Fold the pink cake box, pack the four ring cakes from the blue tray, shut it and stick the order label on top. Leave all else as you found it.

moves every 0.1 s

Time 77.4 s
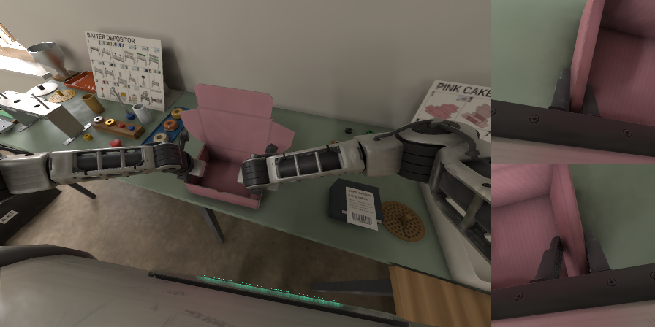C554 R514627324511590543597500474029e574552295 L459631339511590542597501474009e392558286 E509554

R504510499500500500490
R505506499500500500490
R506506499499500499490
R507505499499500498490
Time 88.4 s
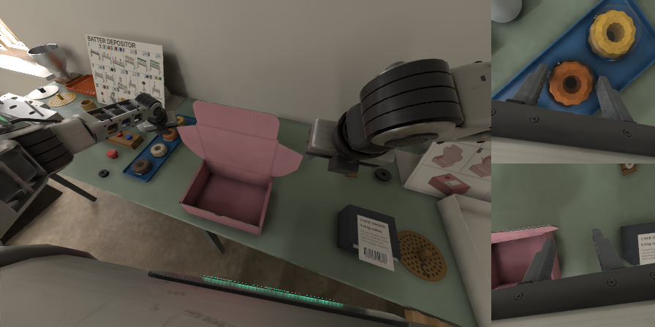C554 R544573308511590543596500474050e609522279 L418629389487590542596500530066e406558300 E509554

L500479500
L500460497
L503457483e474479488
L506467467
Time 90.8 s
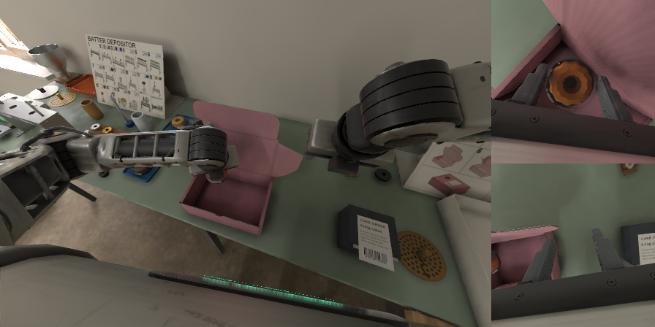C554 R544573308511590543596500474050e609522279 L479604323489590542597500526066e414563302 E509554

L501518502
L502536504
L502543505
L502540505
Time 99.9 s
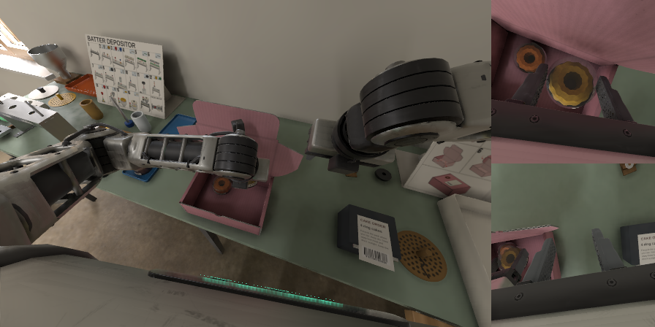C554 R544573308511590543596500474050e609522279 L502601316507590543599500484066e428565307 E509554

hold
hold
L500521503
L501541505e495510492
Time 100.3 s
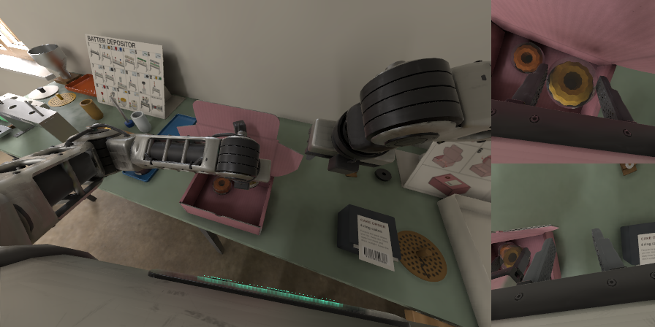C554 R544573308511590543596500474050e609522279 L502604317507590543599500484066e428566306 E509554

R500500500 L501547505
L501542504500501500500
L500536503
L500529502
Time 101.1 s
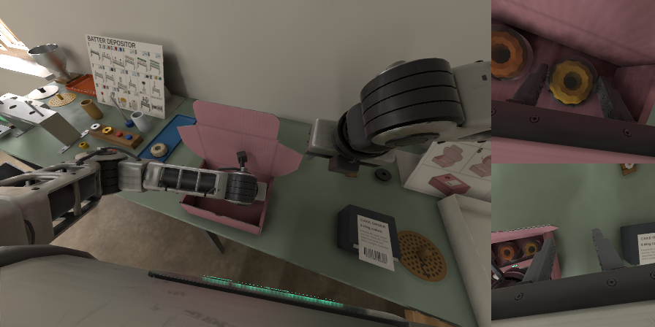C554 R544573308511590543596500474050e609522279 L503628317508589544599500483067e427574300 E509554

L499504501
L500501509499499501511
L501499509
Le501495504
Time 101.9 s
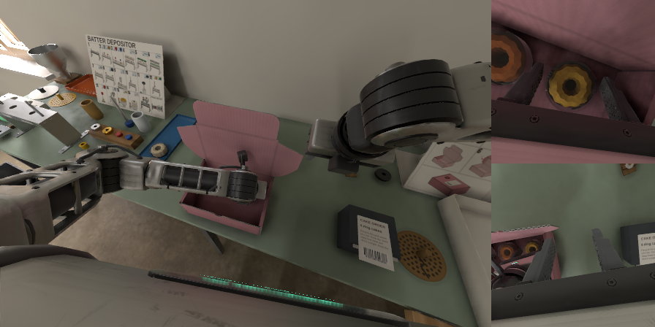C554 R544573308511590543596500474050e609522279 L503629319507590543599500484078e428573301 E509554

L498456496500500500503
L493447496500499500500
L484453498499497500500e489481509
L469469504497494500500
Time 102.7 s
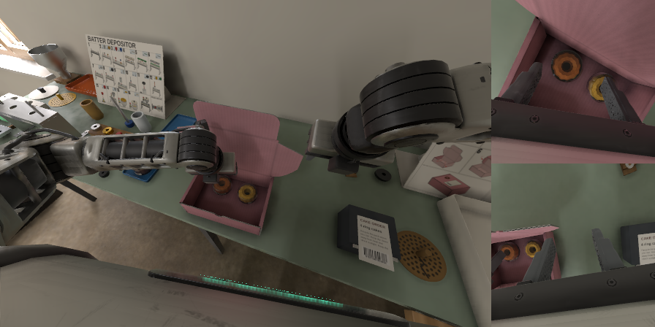C554 R544574308511590543596500474050e609522279 L479606322502592538600498500081e406561298 E509554

L447500512496489500500e459477477
L446499512496489500500
L447500512496489499500
L447500512496489499500
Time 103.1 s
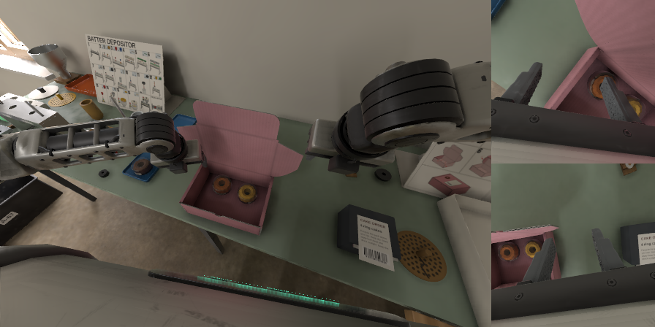C554 R544573308511590543596500474050e609522279 L456606327497595532599498516081e389551287 E509554

L447500511496489500500
L447500511496489500500
L447500511496489500500
L447500512496489499500
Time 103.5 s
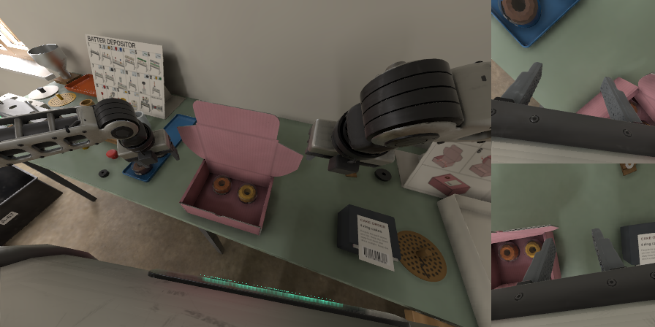C554 R544573308511590543596500474050e609522279 L433606332493596526595498532081e380542275 E509554

L448500512496489499500
L448499511496489500500
L451499510497490500500
L469500507498494500500
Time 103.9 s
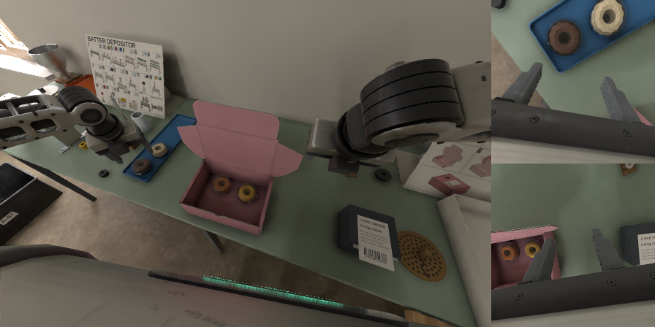C554 R544573308511590543596500474050e609522279 L411606337490598519588500547081e376536269 E509554

L489500502
hold
hold
L495516508
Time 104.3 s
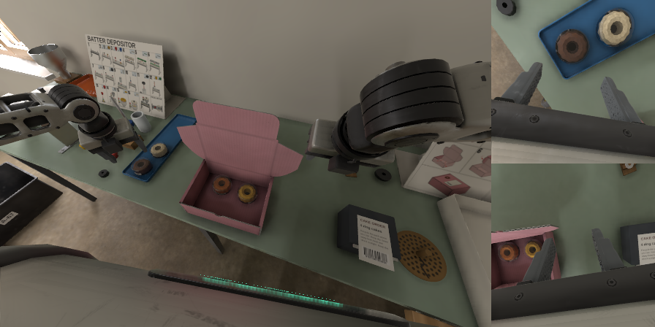C554 R544573308511590543596500474050e609522279 L408606337490598518587500549081e376536268 E509554

L489532516
L487539517
L489537515e508513514
L493535510e508513512
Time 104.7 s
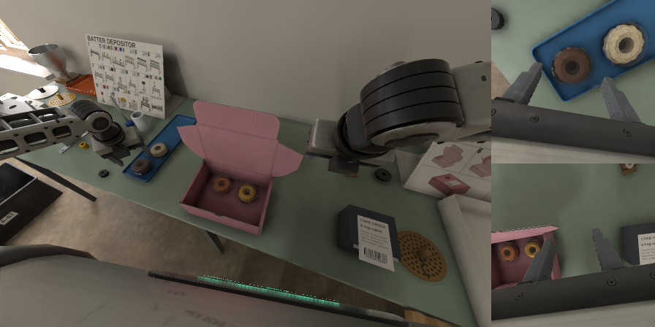C554 R544573308511590543596500474050e609522279 L404621344490598517587500549081e379542274 E509554

L497531506
L499521502
hold
L500500500
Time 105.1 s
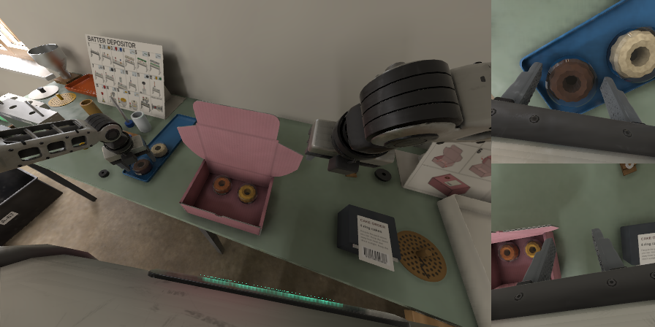C554 R544573308511590543596500474050e609522279 L403630346490598518587500549081e381546276 E509554

L500500499500500500482
hold
L500501500
hold
hold
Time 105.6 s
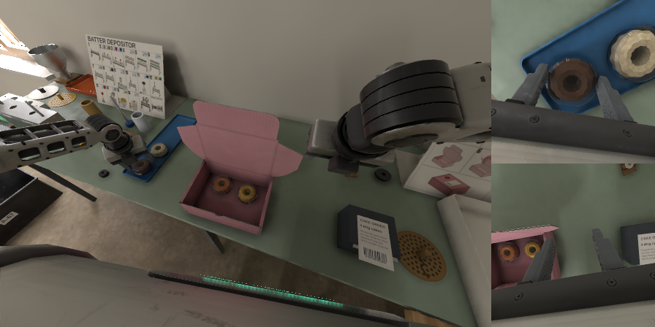C554 R544573308511590543596500474050e609522279 L403630346490598518587500549067e381546276 E509554

L500501500500500500494
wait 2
L500482500
L502463499
L511457495
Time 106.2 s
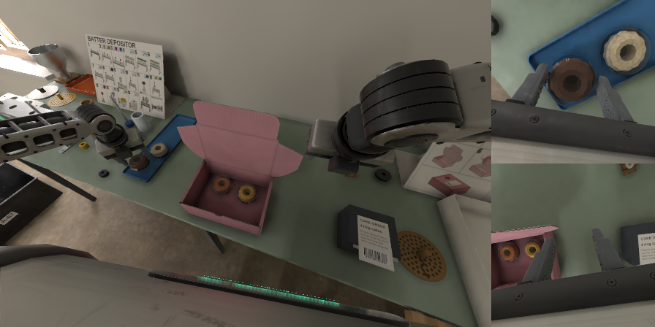C554 R544573308511590543596500474050e609522279 L404620345490598518587500549067e380543274 E509554

L522465489500501500500
L533476484500502500500
L540485480500502500500
L543488479500502500500
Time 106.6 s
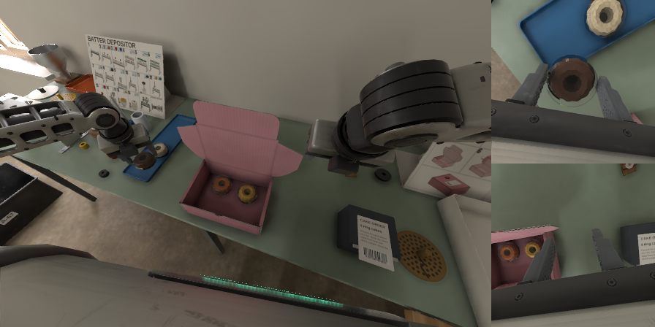C554 R544573308511590543596500474050e609522279 L418610338490598519589500546067e379540273 E509554

L543489479500502500500
L544489478499502499500
L544489478499502499500e510508516
L544490478500502500500e512509519
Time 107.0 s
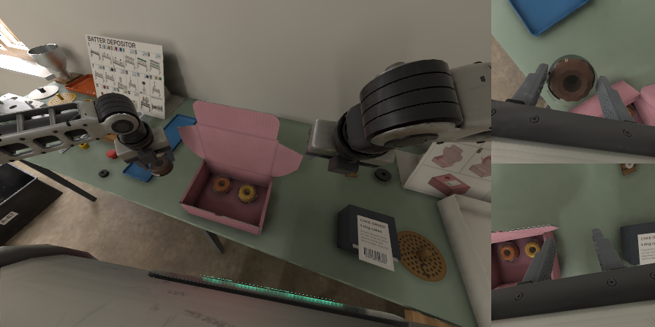C554 R544573308511590542596500474050e609522279 L437605328491598519590500544067e381543278 E509554

L544491478500502500500
L544493478500502500500
L544495478500502500500
L544499478500502500500
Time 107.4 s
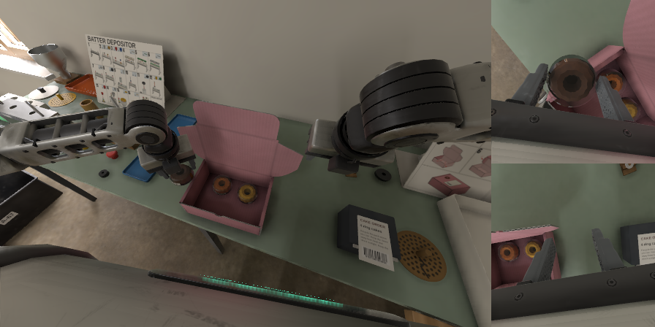C554 R544573308511590543596500474050e609522279 L456603319491598520591500541067e390550288 E509554

L545502478499502500500
L545505477499502500500e536522526
L541506479500502499500e537519521
L525504487e524512512
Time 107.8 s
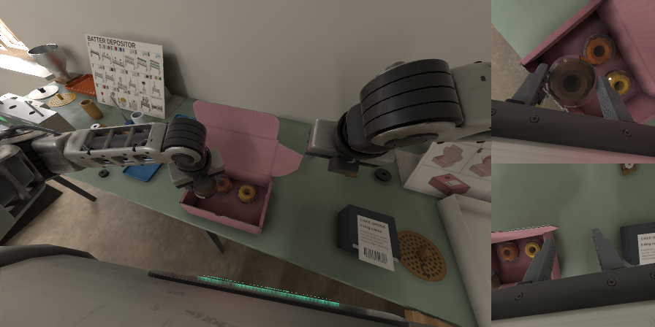C554 R544573308511590542596500474050e609522279 L474604309492598519592500539067e405559298 E509554

L509501495
hold
L500500500500501500500
hold
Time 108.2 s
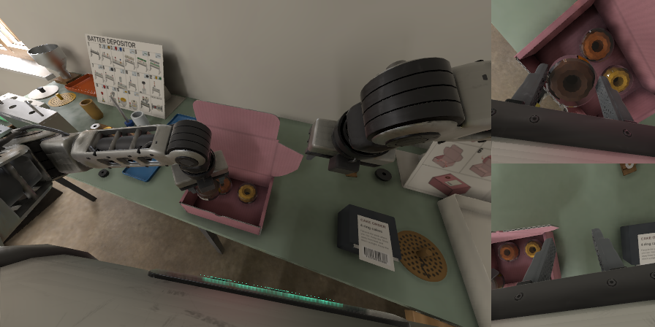C554 R544573308511590543596500474050e609522279 L475604309492598519593500538067e407560299 E509554

L500503501
L500517501
L500534502
L500541502
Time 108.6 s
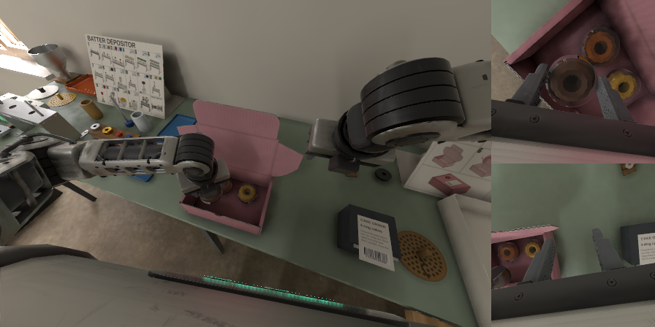C554 R544573308511590543596500474050e609522279 L475614310492598519593500538067e407563297 E509554

L501540502
L501537501
L500531500e501507495
L498522499499499501506
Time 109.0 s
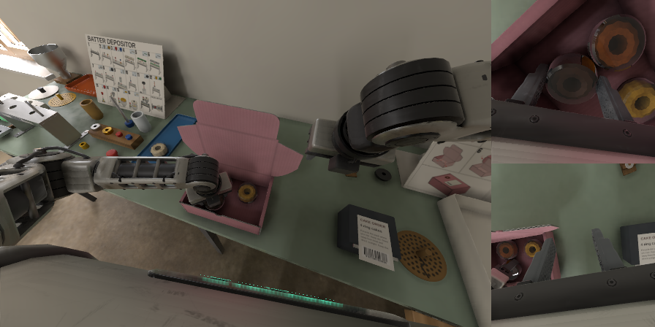C554 R544573308511590543596500474050e609522279 L475629310492598519593500538067e407568294 E509554

L500509501500500500511
hold
L500499500
hold
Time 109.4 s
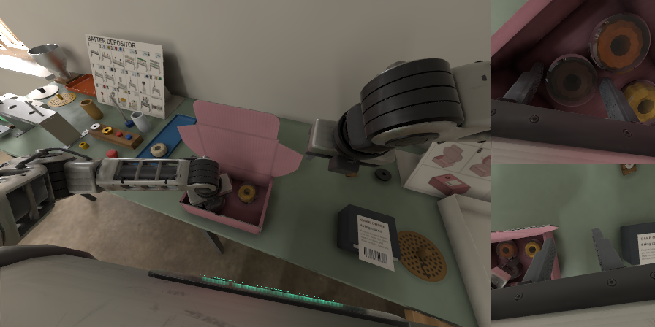C554 R544573308511590543596500474050e609522279 L475630310492598520593500538078e408568294 E509554

hold
hold
L499479498
L498458496500499500503
L495450497
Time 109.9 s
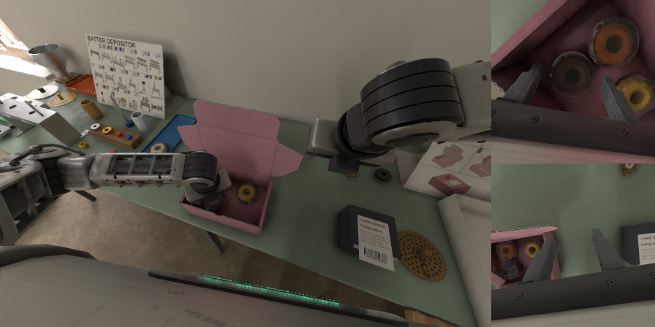C554 R544573308511590543596500474050e609522279 L475621309492598520592500538081e407566295 E509554

L490453500
L479465510
L467479520499498500500e471473490
L460488526
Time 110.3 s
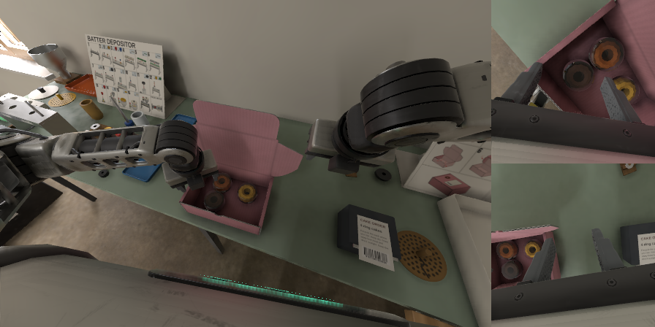C554 R544573308511590543596500474050e609522279 L466606313492598519592500539081e399557294 E509554

L458492528500498500500
L458493528500498501500
L458494528500497501500
L459494528
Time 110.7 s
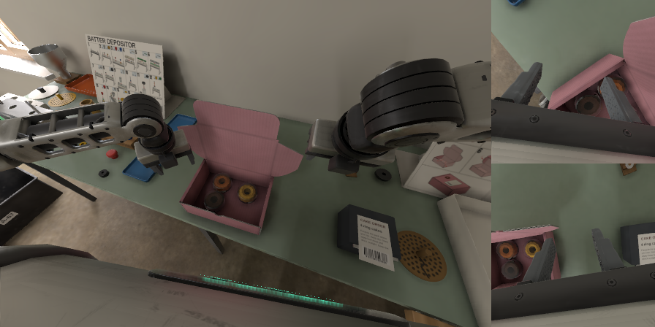C554 R544573308511590543596500474050e609522279 L448603325491598518591500542081e387547286 E509554

L459495529501498500500
L461497531501497500500
L463500534500497500500
L467504537500498500500
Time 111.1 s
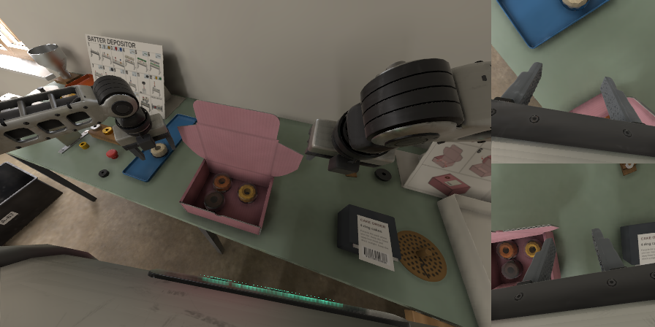C554 R544573308511590543596500474050e609522279 L431601339491598518589500546081e383543281 E509554

L470507539500498500500
L473510540500498500500
L477511539501498501500e511503516
L486507525e508502511
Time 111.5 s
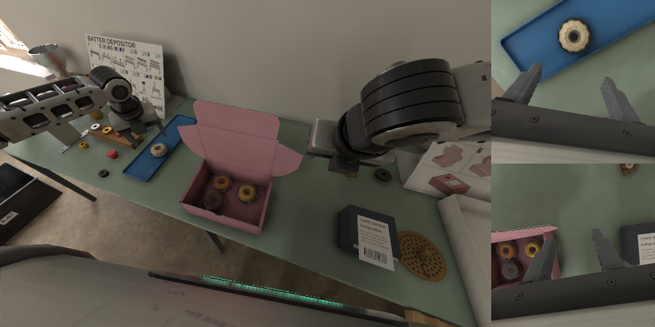C554 R544573308511590543596500474050e609522279 L419605355490598518588500548081e386544285 E509554

L496502509
L501501500500500500500
hold
L500500500
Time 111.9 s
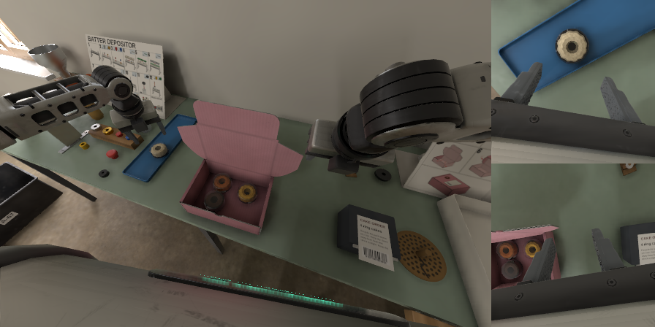C554 R544573308511590543596500474050e609522279 L418606358490598518587500549081e387545286 E509554

L499502501
L495516507
L491531513
L488538515
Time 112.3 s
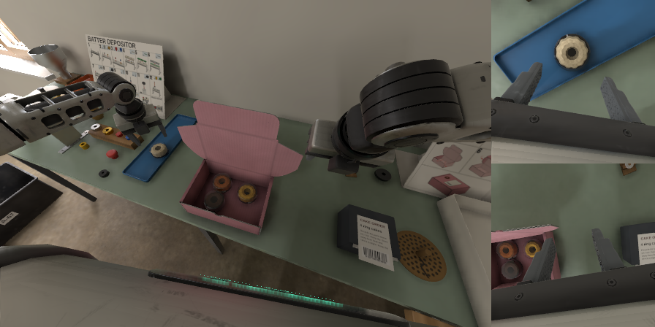C554 R544573308511590543596500474050e609522279 L416613361490598518587500549081e389548288 E509554

L490537514
L493535509
L497531505
L499520502
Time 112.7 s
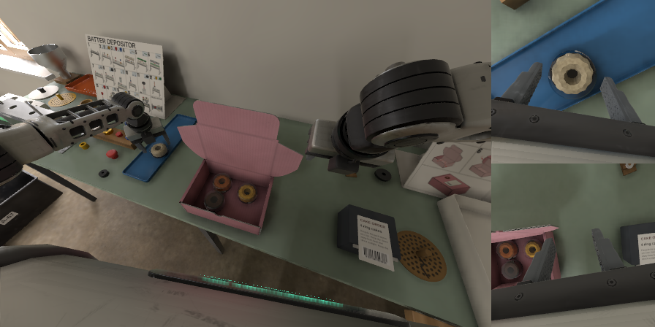C554 R544573308511590543596500474050e609522279 L413628365490598518587500549081e394554290 E509554

hold
L500501500
L500500500500500500482
hold
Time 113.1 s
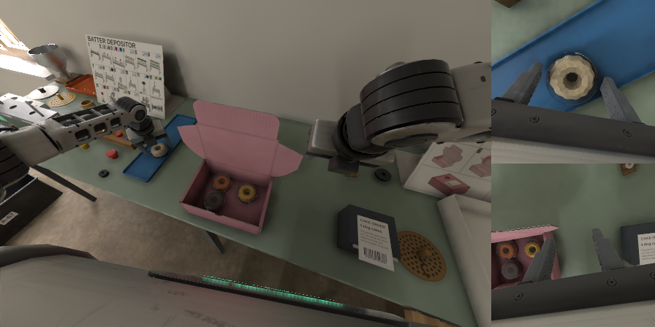C554 R544573308511590543596500474050e609522279 L413630365490598518587500549079e394555291 E509554

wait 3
L500500500500500500495
hold
hold
L500479500
L502460498
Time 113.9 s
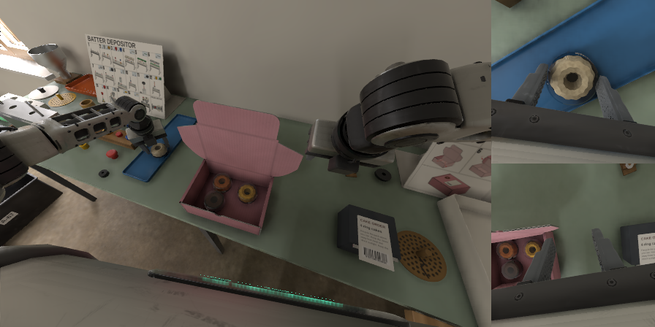C554 R544573308511590542596500474050e609522279 L413627365490598518587500548066e393554290 E509554

L508457487500502500500e484479491
L516467473500504500500
L522478462500506500500
L526486456500507500500
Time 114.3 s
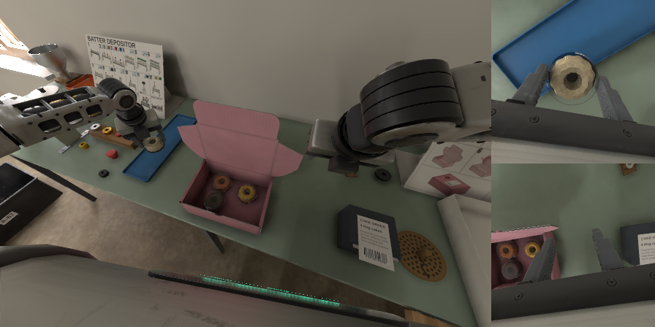C554 R544573308511590542596500474050e609522279 L419612355491598519590500544066e386546284 E509554

L527490454499507500500
L527490454499507500500
L527491453499507499500
L528491454499507499500
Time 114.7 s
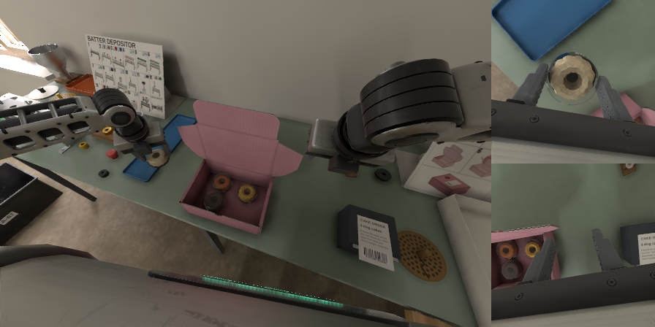C554 R544573308511590542596500474050e609522279 L430607335493598520594500534066e381542277 E509554

L531492456499508500500
L535492459500508500500
L541494465500508500500
L546497471499508500500e518518525
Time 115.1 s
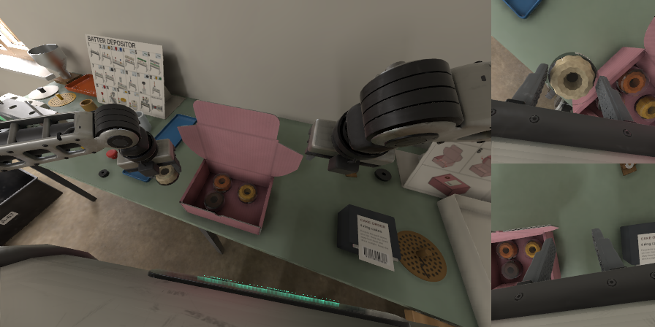C554 R544573308511590543596500474050e609522279 L445604318495598521597500523066e382544278 E509554

L550499478499507500500
L552500484500507500500
L553502486500508499500
L553501488500508499500
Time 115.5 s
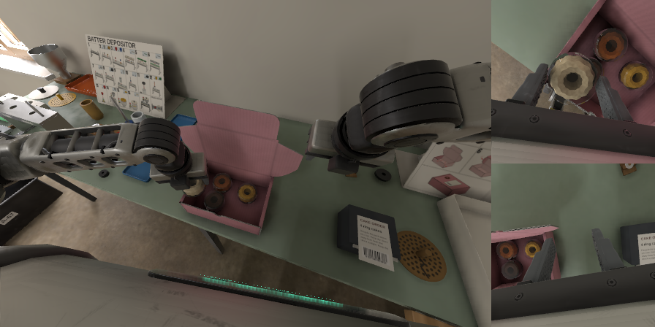C554 R544573308511590543596500474050e609522279 L467604310498598521599500512066e397556293 E509554

L553501488500507500500e552521532
L554501488500507500500e555515529
L554501488500508500500e555503528
L550501488500507499500e551490527
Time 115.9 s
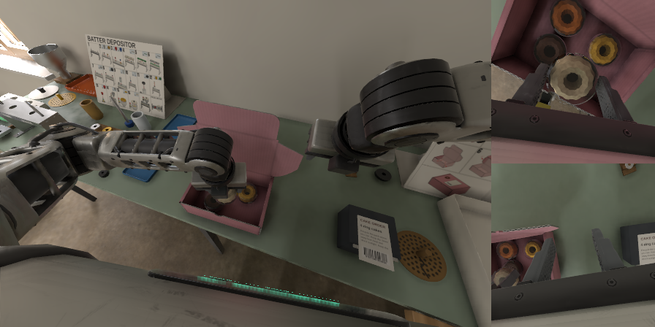C554 R544573308511590543596500474050e609522279 L490604305499598521600500501066e420562305 E509554

L530501492500504499500e531489517
L510500497
hold
hold
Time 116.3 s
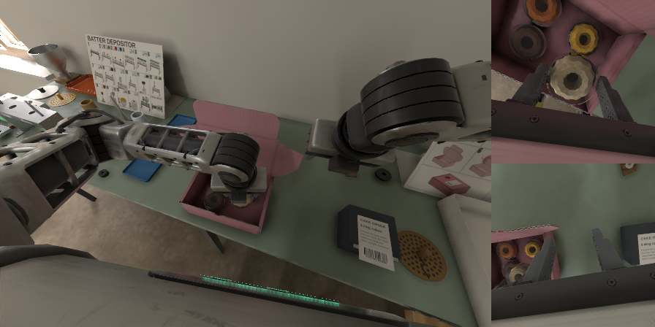C554 R544573308511590543596500474050e609522279 L498604303501598521600500497066e428559310 E509554

L500518499
L499535499
L498542498
L499540498
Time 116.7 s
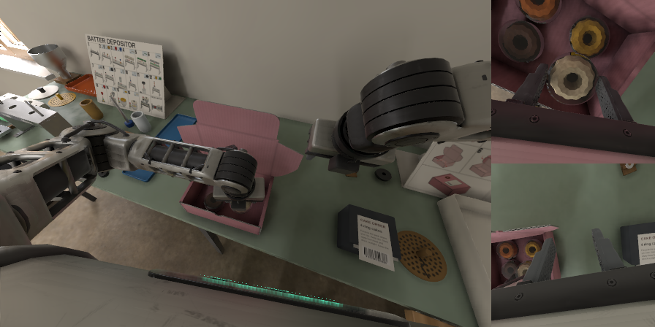C554 R544573308511590543596500474050e609522279 L498616302501598521600500498066e427564307 E509554

L499537499
L499531500e500508494
L499520500e501504497
L500509500500500500512
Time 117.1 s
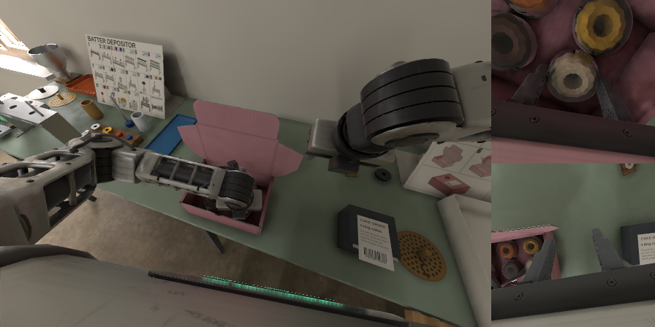C554 R544573308511590543596500474050e609522279 L497629303501598521600500498067e426568304 E509554

hold
hold
L501499500500500500500
hold
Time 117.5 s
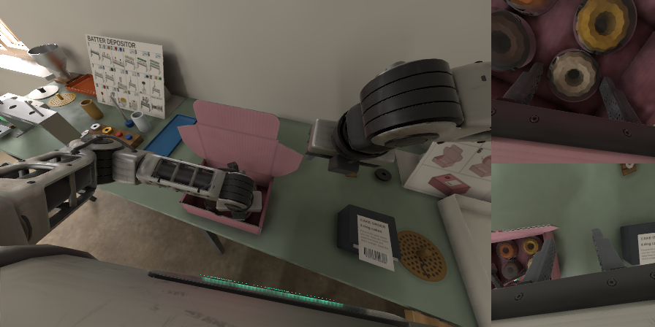C554 R544573308511590543596500474050e609522279 L497630302501598521600500497078e426569304 E509554

hold
hold
L499477498
L498455496
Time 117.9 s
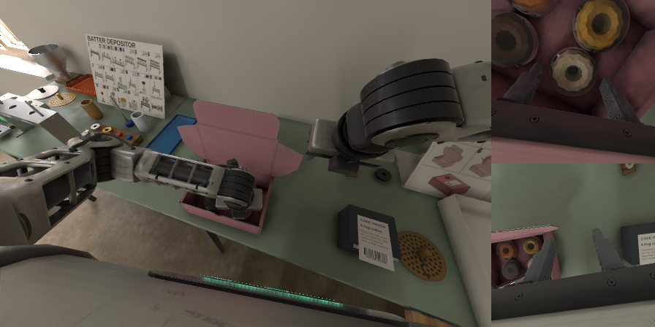C554 R544573308511590543596500474050e609522279 L497623301501598521600500497078e426568304 E509554

L498446494
L498450494e505481512
L499469496
L500489499
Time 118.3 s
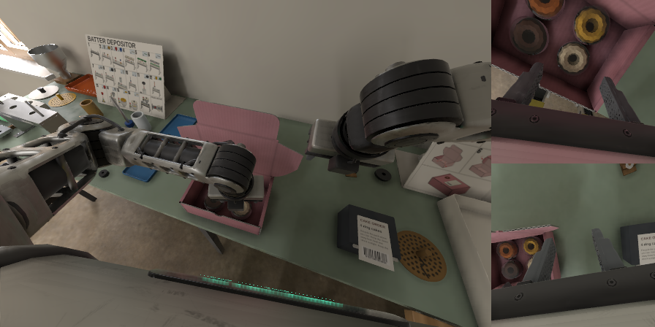C554 R544573308511590543596500474050e609522279 L497607300501598521600500497078e427561309 E509554

hold
hold
B498500501
B490500507
